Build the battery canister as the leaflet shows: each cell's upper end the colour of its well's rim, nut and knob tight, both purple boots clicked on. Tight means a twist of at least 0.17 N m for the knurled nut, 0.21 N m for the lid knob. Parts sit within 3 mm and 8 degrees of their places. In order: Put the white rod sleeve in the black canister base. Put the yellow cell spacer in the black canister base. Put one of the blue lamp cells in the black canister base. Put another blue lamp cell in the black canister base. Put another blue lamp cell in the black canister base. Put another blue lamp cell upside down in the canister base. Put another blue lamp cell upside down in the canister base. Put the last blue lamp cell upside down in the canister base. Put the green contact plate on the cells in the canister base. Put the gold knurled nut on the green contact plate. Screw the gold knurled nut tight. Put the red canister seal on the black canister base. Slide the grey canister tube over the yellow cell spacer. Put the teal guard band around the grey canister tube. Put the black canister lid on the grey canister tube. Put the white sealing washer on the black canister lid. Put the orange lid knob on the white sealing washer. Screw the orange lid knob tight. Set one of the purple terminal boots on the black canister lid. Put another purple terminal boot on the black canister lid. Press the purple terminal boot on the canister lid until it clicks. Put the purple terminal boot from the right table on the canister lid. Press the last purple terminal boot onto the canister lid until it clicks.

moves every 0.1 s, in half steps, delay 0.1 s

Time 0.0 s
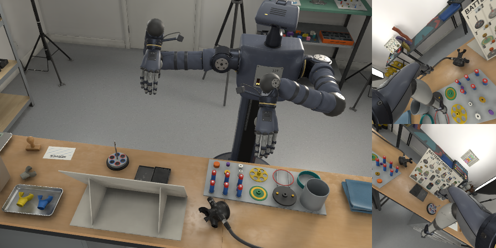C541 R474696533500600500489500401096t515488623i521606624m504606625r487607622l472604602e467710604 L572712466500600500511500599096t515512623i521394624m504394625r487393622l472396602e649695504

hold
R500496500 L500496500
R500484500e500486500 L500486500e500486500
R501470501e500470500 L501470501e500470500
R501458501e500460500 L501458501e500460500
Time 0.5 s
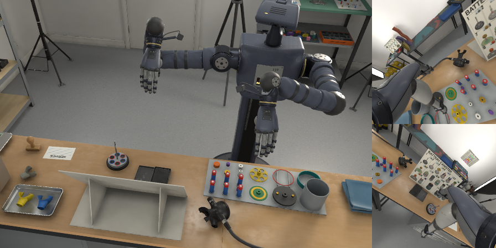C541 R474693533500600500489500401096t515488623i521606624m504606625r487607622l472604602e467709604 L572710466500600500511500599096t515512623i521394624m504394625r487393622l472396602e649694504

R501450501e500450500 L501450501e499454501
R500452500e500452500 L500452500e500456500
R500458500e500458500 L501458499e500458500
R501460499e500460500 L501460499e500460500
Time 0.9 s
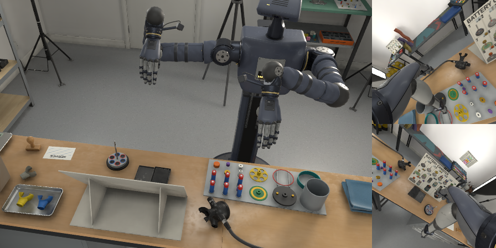C541 R474683534500600500489500401096t515488623i521606624m504606625r487607622l472604602e467699604 L572699466500600500511500599096t515512623i521394624m504394625r487393622l472396602e648684504

R501462499e500462500 L500460500e500462500
R501460501e500460500 L501458501e500460500
R501460501e500462500 L501462501e500462500
R500464500e500466500 L500466500e500464500
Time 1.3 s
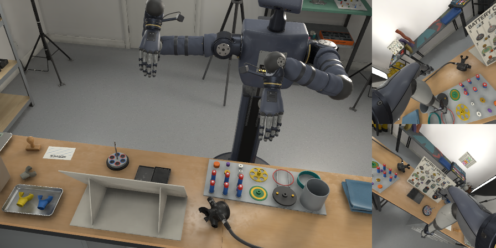C541 R474674534500600500489500401096t515488623i521606624m504606625r487607622l472604602e467690604 L572690466500600500511500599096t515512623i521394624m504394625r487393622l472396602e648675504

R500464500e500464500 L500466500e500464500
R500466500e500466500 L500466500e500466500
R500470500e500472500 L501470499e501468499
R501480501e501482499 L500480500e501474499
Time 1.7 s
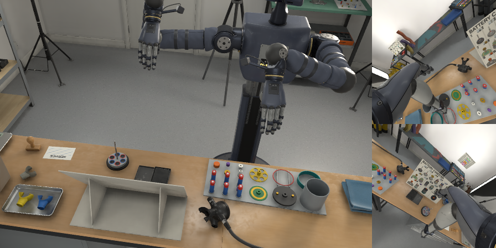C541 R474666533500600500489500401096t515488623i521606624m504606625r487607622l472604602e467682604 L572683466500600500511500599096t515512623i521394624m504394625r487393622l472396602e648667504

L501492501
hold
hold
hold
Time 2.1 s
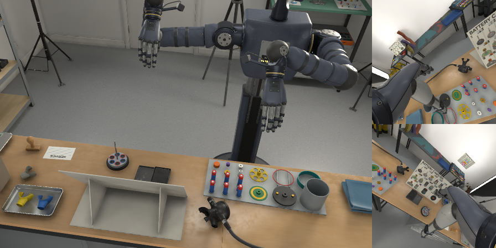C541 R475665534500600500489500401096t515488623i521606624m504606625r487607622l472604602e467680604 L572681466500600500511500599096t515512623i521394624m504394625r487393622l472396602e649664504

R500498500 L500498500
R499506499500504500500
R492526488500512500500
R486550478500522500500
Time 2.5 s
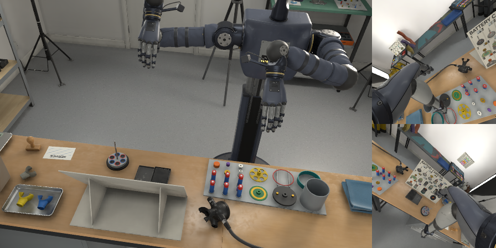C541 R474666533500600500486500401096t515488623i521606624m504606625r487607622l472604602e467680604 L572681466500600500511500599096t515512623i521394624m504394625r487393622l472396602e649664504

R482568471500530500500
R479578468500534500500
R478580469500536500500
R479578473499536501500
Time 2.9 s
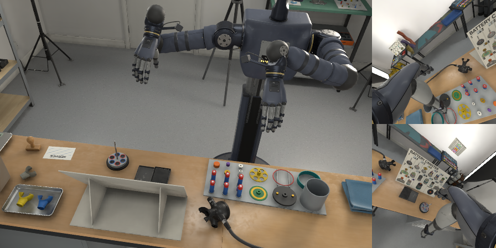C541 R470682527501600500463500407096t515488623i521606624m504606625r487607622l472604602e468689604 L572681466500600500511500599096t515512623i521394624m504394625r487393622l472396602e649664504

R480578475499536501500
R483580475500536500500e506520513
R481580476501536501500
R480578478500536503500
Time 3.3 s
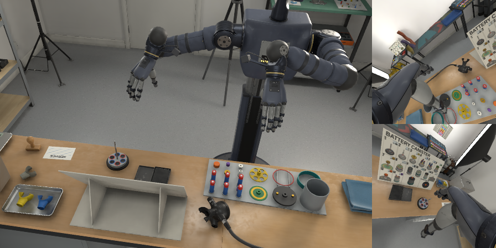C541 R465700521501600500439501421096t515488623i521606624m504606625r487607622l472604602e470696606 L572681466500600500511500599096t515512623i521394624m504394625r487393622l472396602e649664504

R483578478499534501500
R485576481500532500500
R488562487500528500500
R491542490499520501500
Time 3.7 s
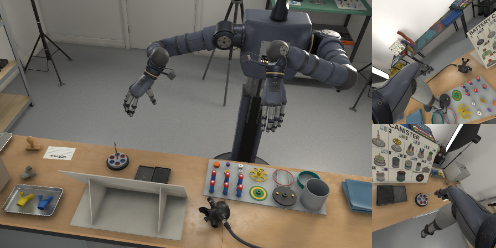C541 R461717516500600501421501439096t515488623i521606624m504606625r487607622l472604602e471697606 L572681466500600500511500599096t515512623i521394624m504394625r487393622l472396602e649664504

R496520496499510501500
hold
R501500501
hold
B500500499
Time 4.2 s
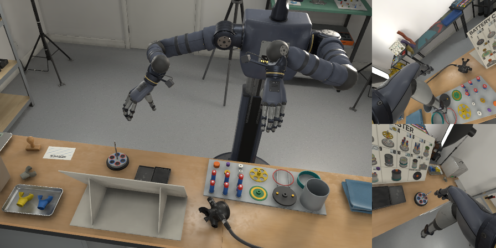C541 R460721515500600500417500445096t515488623i521606624m504606625r487607622l472604602e471697606 L572681466500600500511500599096t515512623i521394624m504394625r487393622l472396602e649664504

B500500495
B500500488
B500500480
B500500473
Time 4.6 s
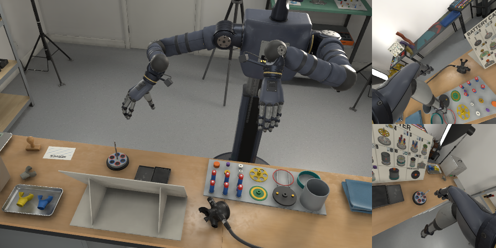C541 R458721519500600500415500447096t515488623i521606624m504606625r487607622l472604602e471697608 L569681467500600500514500599096t515512623i521394624m504394625r487393622l472396602e647664503

R497500503 L497500503 B500500466
B500500459
R500500503 L499500501 B500500453
R500500503 B500500448
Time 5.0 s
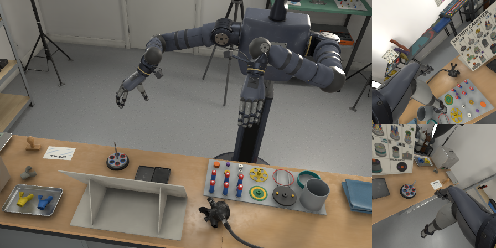C541 R449721536500600500410500457096t515488623i521606624m504606625r487607622l472604602e472698622 L553681472500600500525500597096t515512623i521394624m504394625r487393622l472396602e636664500

B500500442
L500498503 B500500437
R500500503500502500500 B500500432
B500500428
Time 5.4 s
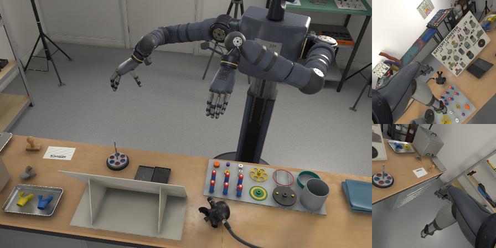C541 R438721567500600500403500474096t515488623i521606624m504606625r487607622l472604602e476698646 L528681485500600500542500591096t515512623i521394624m504394625r487393622l472396602e616664497

B500500425
R501498501 B500500423
L500500500 B500500420
B500500419
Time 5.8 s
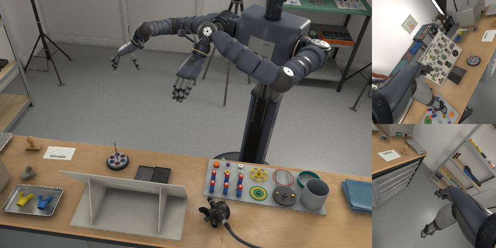C541 R433721608500600500400500498096t515488623i521606624m504606625r487607622l472604602e488698675 L501681507500600500562500578096t515512623i521394624m504394625r487393622l472396602e590664498

B500500418
L501498501 B500500418
B500500419
B500500420
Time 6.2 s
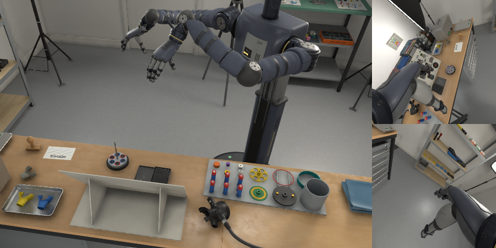C541 R438721652500600500403500523096t515488623i521606624m504606625r487607622l472604602e508698703 L478681537500600500580500560096t515512623i521394624m504394625r487393622l472396602e562664506

B500500422
B500500425
L501500499 B500500428
B500500432
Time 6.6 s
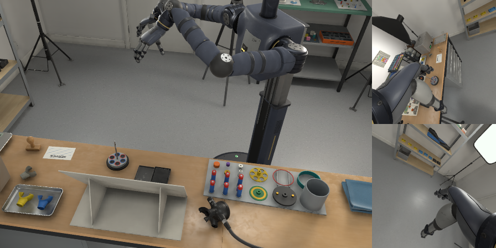C541 R453721691500600500411500546096t515488623i521606624m504606625r487607622l472604602e534698724 L465681569500600500592500539096t515512623i521394624m504394625r487393622l472396602e539664519

B500500437
B500500442
R500498497 B500500447
L502500496 B500500453
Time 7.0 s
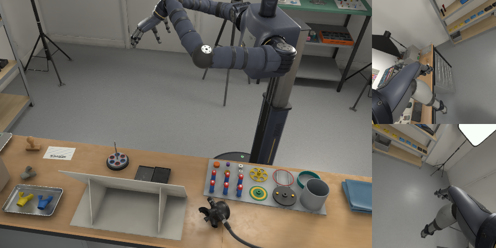C541 R472721719500600500421500562096t515488623i521606624m504606625r487607622l472604602e558698736 L460681597500600500598500521096t515512623i521394624m504394625r487393622l472396602e522664535

B500500459
R499500499 B500500466
B500500473
B500500480
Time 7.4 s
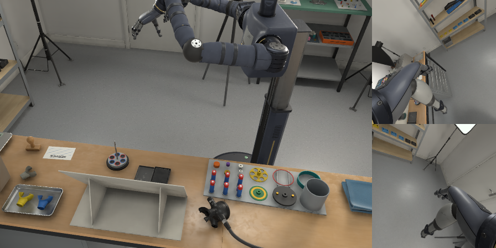C541 R486721734500600500429500571096t515488623i521606624m504606625r487607622l472604602e575698741 L460681615500600500600500509096t515512623i521394624m504394625r487393622l472396602e513664546

R499498496 L500500497 B500500488
R499498496500498500500 L499500496 B500500495
B504500499
B513500500
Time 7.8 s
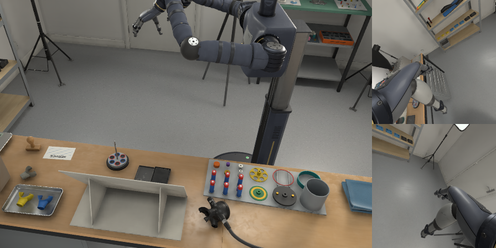C541 R489721738500600500431500573096t515488623i521606624m504606625r487607622l472604602e580698743 L460681619500600500600500506096t515512623i521394624m504394625r487393622l472396602e511664550

B523500501
B533500501
B541500500
B548500500
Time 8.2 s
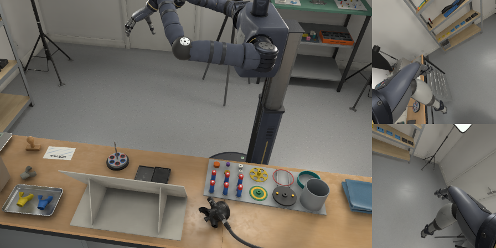C541 R478720737499600500431500573096t515488623i521606624m504606625r487607622l472604602e571698742 L449681618500600500600500506096t515512623i521394624m504394625r487393622l472396602e501664549

B555500500
R499500499 B560500500
B564500499
B566500499
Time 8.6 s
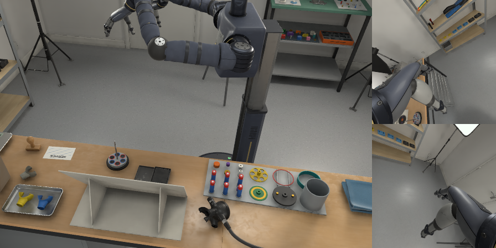C541 R453721736500600500431500573096t515488623i521606624m504606625r487607622l472604602e547698741 L424681617500600500600500506096t515512623i521394624m504394625r487393622l472396602e477664548

B566500500
B565500500
B563500500
B560500500
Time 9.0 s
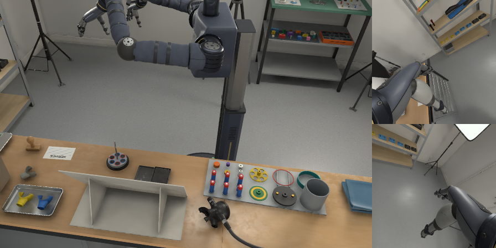C541 R423721734500600500431500573096t515488623i521606624m504606625r487607622l472604602e518698739 L393681615500600500600500506096t515512623i521394624m504394625r487393622l472396602e448664547

B554500500
B547500499
B540500499
B531500500
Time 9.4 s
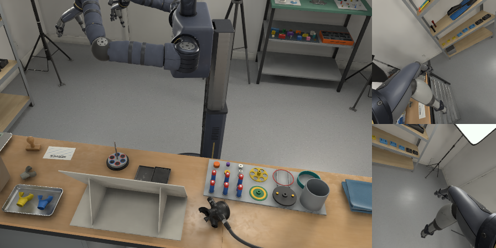C541 R400721733500600500431500573096t515488623i521606624m504606625r487607622l472604602e494698738 L370682614500600500600500506096t515512623i521394624m504394625r487393622l472396602e424664545

B522500500
B512500500
B503500501
B499500507
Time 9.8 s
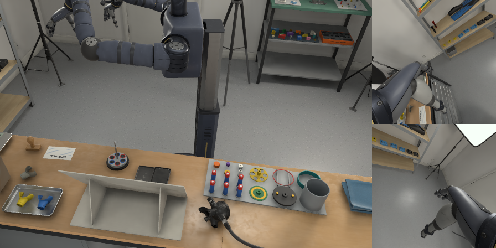C541 R391721732500600500431500573096t515488623i521606624m504606625r487607622l472604602e483698737 L362682614500600500600500506096t515512623i521394624m504394625r487393622l472396602e413664545

B500500515
B500500524
L495502494 B500500531
B500500538
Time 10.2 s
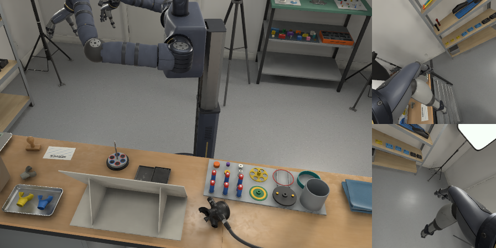C541 R386721726500600500428500569096t515488623i521606624m504606625r487607622l472604602e478698736 L363681606500600500599500511096t515512623i521394624m504394625r487393622l472396602e416664541

R499498496 B500500545
L503498497 B500500552
B500500558
B500500563
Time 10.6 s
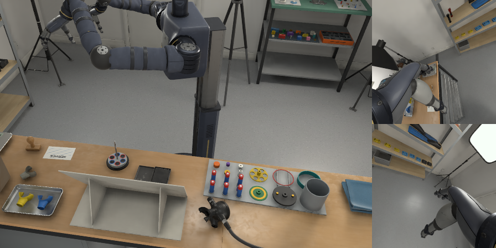C541 R369721706500600500418500558096t515488623i521606624m504606625r487607622l472604602e460697730 L364681584500600500597500526096t515512623i521394624m504394625r487393622l472396602e425664528

R497500497 B500500568
B500500572
L503500497 B500500575
B500500578
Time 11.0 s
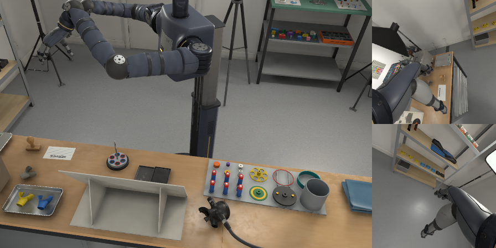C541 R350721674500600500408500539096t515488623i521606624m504606625r487607622l472604602e434697717 L371681553500600500589500546096t515512623i521394624m504394625r487393622l472396602e443664512

B500500580
B500500581
B500500581
B500500580
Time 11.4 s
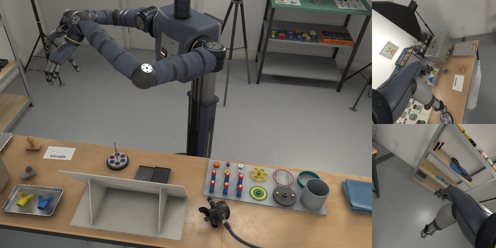C541 R338721632500600500401500515096t515488623i521606624m504606625r487607622l472604602e409697695 L388681520500600500575500566096t515512623i521394624m504394625r487393622l472396602e467664498

B500500579
B500500577
B500500573
B500500569
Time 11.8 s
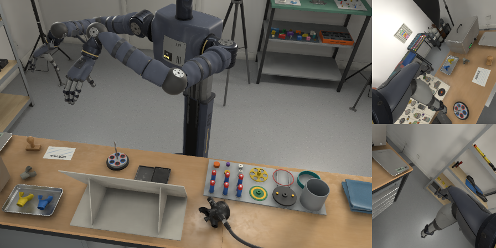C541 R336721590500600500400500491096t515488623i521606624m504606625r487607622l472604602e390697668 L412681493500600500557500582096t515512623i521394624m504394625r487393622l472396602e494664491

B500500565
B500500560
B500500553
L499498501 B500500547
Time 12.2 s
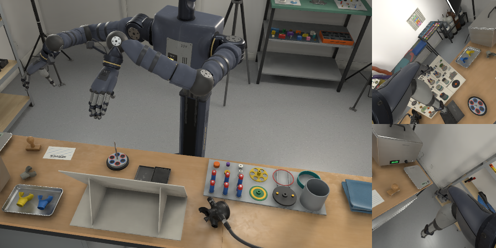C541 R342721556500600500404500471096t515488623i521606624m504606625r487607622l472604602e379697642 L435681476500600500540500592096t515512623i521394624m504394625r487393622l472396602e517664490

R500500503 B500500541
B500500533
R500500503 L500500503 B500500525
B500500517
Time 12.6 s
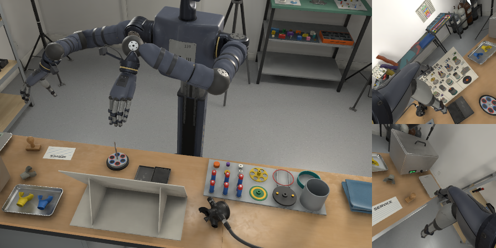C541 R349721537500600500408500460096t515488623i521606624m504606625r487607622l472604602e375697625 L451681469500600500529500596096t515512623i521394624m504394625r487393622l472396602e532664492

R498500504 L497500503 B500500510
hold
hold
hold
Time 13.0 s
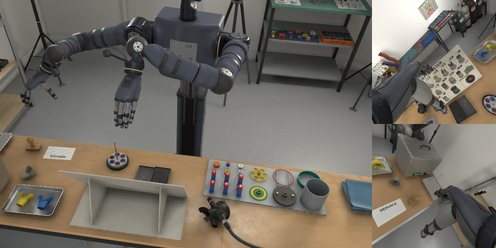C541 R350721533500600500409500458096t515488623i521606624m504606625r487607622l472604602e375698621 L454681467500600500526500597096t515512623i521394624m504394625r487393622l472396602e535664493

hold
hold
hold
Li499500500m500505500r500501500
Li497500500m500529496r500518501l500505503
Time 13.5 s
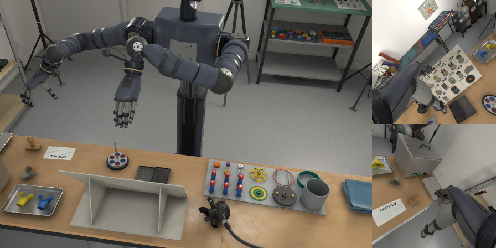C541 R350721533500600500409500458096t515488623i521606624m504606625r487607622l472604602e375698621 L454681467500600500526500597096t515512623i521394624m504394625r487393622l472396602e535664493

Li495500500m501553477r501547490l503533506
Li495500500m502553460r502563461l507560489
Lm502532455r502545450l507558460
Lm501511471r501518457l502530454
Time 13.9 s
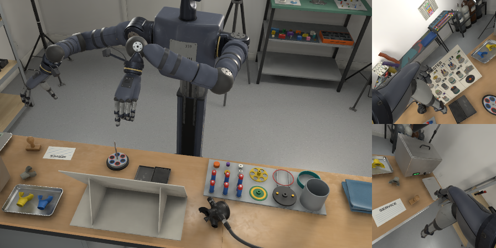C541 R350721533500600500409500458096t515488623i521606624m504606625r487607622l472604602e375698621 L453681468500600500526500597077t515512623i516395624m505445604r488441610l476431608e535664493

Lm500501489r501502480l501506472
Lm500500497l501499491
Lr500500498l501500498
Lr500500498l501500498
